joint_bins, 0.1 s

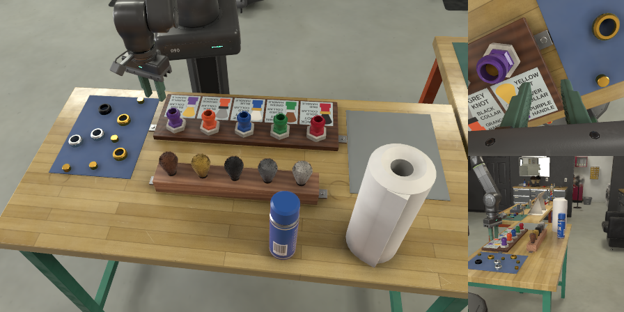R joints 8 38 115 1 27 21, 393 -113 863, 0 0 -100, -50 -87 0, 33. Torso joints 482. Camera 1212 88 1566, -64 -1 -77, 6 100 -6

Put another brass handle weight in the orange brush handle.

138 132 132 129 120 103 77 128
